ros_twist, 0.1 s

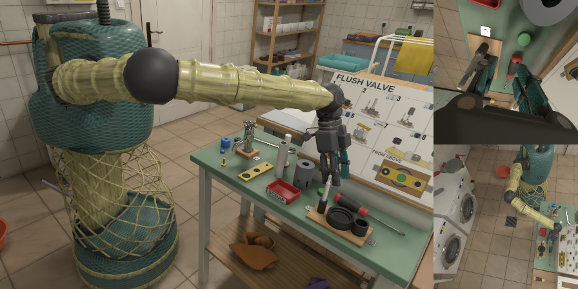R 940 -104 106, 32 -14 -94, 44 90 2, 42. Camera 880 -894 587, -33 81 -48, 92 40 3

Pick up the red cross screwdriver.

twist: {linear: {x: 0.147, y: 0.020, z: -0.069}, angular: {x: -0.14, y: -0.11, z: 0.17}}
gripper: {position: 0.042}
